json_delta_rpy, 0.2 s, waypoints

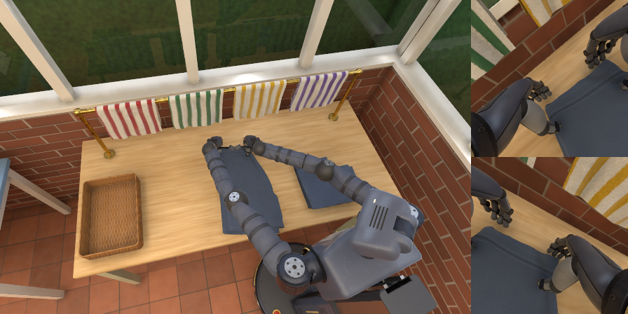R 729 67 28, 10 12 -99, 95 -32 6, 61, tips 15 9 124, 21 84 125, 4 84 125, -12 85 121, -28 87 109. L 778 203 27, -1 -15 -99, -92 40 -5, 60, tips 15 -9 124, 21 -84 125, 4 -84 125, -12 -84 122, -28 -87 109. Base. Camera 66 459 1273, 44 -22 -87, -39 -92 3

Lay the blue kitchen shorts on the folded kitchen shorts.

{"right": {"position": {"x": 1.6, "y": 0.5, "z": 1.8}, "thumb": {"thumb_x": 0.0, "thumb_y": 0.6, "thumb_z": 0.4}, "index": {"index_x": -0.3, "index_y": 0.3, "index_z": -0.6}, "middle": {"middle_x": 0.1, "middle_y": 0.2, "middle_z": -0.1}, "ring": {"ring_x": 0.0, "ring_y": 0.4, "ring_z": -0.1}, "little": {"little_x": 0.1, "little_y": 0.3, "little_z": -0.1}}, "left": {"position": {"x": 0.4, "y": -0.7, "z": 0.6}, "thumb": {"thumb_x": 0.1, "thumb_y": -0.5, "thumb_z": -0.4}, "index": {"index_x": -0.2, "index_y": 0.3, "index_z": 0.2}, "middle": {"middle_x": 0.0, "middle_y": -0.2, "middle_z": 0.0}, "ring": {"ring_x": 0.1, "ring_y": -0.2, "ring_z": -0.1}, "little": {"little_x": 0.1, "little_y": -0.4, "little_z": -0.1}}, "base": {"forward": 0.1, "left": 0.0, "turn_left": 0.0}}
